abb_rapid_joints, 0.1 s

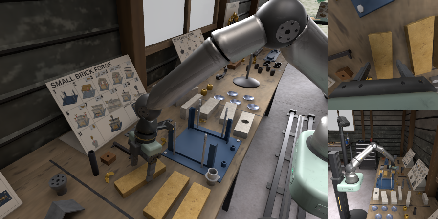R joints -39 49 -12 86 25 40 122, 554 348 42, 5 17 -98, -95 30 1, 75. Torso joints 516. Base. Camera 242 708 556, 45 -72 -52, -85 -53 0
MoveAbsJ [-39.5,49.2,-11.8,86.3,24.6,40.2,121.7], vmax, fine, tool0;
g_MoveTo 75.0;
Set_torso [516.3];
Set_base [0.0,0.0,0.0];

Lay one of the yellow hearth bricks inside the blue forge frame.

MoveAbsJ [-39.1,50.6,-11.3,86.3,25.1,38.7,121.1], vmax, fine, tool0;
